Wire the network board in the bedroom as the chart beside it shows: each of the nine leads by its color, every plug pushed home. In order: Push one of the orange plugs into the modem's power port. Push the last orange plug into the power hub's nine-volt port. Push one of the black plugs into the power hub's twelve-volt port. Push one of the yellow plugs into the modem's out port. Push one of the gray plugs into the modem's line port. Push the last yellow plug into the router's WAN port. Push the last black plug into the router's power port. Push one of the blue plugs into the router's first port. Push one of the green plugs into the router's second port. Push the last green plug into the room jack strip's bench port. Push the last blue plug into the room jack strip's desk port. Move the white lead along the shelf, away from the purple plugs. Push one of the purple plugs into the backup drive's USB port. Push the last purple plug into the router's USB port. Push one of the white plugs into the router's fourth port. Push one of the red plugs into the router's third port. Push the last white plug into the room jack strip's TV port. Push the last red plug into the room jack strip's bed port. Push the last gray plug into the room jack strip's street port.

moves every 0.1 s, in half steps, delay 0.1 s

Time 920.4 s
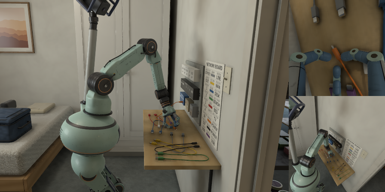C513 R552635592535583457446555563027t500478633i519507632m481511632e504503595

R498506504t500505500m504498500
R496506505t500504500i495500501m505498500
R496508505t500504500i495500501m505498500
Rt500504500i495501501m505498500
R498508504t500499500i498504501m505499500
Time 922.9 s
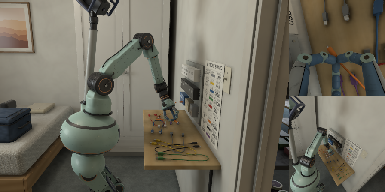C513 R551623594537583458445556562001t500490631i509503633m494501633e498494593

R488430561495448489500m515494488
R484448570496442491500t500507495
R485472575497438492500t500508494i485493488m516493486
R490490576498436497500t500510494i483493487m518492485
R500500577497438499500t500511493i482492485m519492483
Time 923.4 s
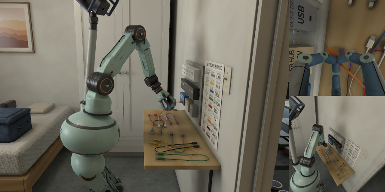C513 R549609611560577480428563528001t500490631i509503633m494501634e486484592

R529502572498442497500t500511492i481491484m520491482
R556502563498450494500t500511491
R563500540499468496500
R553500518502486499500
R531498503
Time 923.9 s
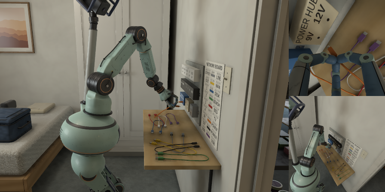C513 R557609629565576507425565491001t500491632i509503633m494501634e489486592

Rt500510493i482492486m519492484
Rt500508495i485493489m516493488
Rm516493487
Rt500508494i485493488
Rm517493487
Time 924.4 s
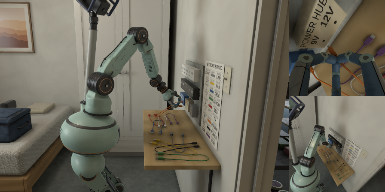C513 R561609630565576509425565491001t500491632i509503634m494501634e490486591

R502502499500502493500
R508502497500506481500
R507502500501506480500
R504500502t500509493i484493487m517492485
hold
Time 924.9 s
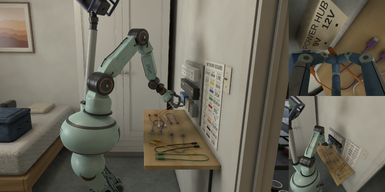C513 R563609630573568507432573493001t500491632i509503634m494501634e491489594

hold
hold
hold
R504498499499500498500
R509498499499498498500
R509498499
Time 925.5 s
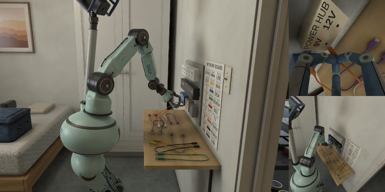C513 R563609630573568507433574493001t500491632i509503634m494501634e491489594

R507498500
R506500501
R506500501
R507500500
R507500500
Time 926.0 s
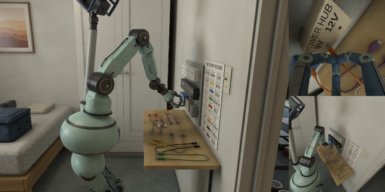C513 R565609630573568507433574492001t500491632i509503634m494501634e492489594

hold
Rt500510493i483492486m518492485
Rt500511492i482492485m520491483
Rt500512491i480491483m521490481
hold
R504500499
R509502499
R512500499i480490482
